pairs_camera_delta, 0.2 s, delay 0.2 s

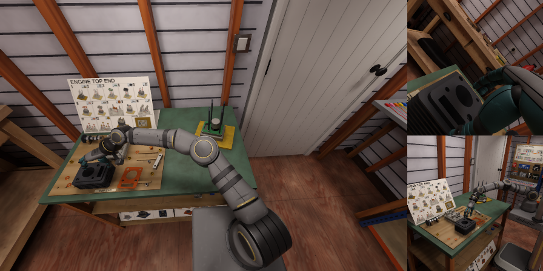R -446 130 616, -31 66 69, -92 -1 -40, 69, tips 13 -1 105, 17 80 105, 3 80 105. Base. Camera 656, 0 -65 -76

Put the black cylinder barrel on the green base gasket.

position x=+1 y=+21 z=+22 rotation rx=-0.1 ry=+0.0 rz=-0.1 grip=+1 thumb thumb_x=+0 thumb_y=+0 thumb_z=+0 index index_x=+0 index_y=+0 index_z=+0 middle middle_x=+0 middle_y=+0 middle_z=+0 | base forward=+0 left=+0 turn_left=+0.0
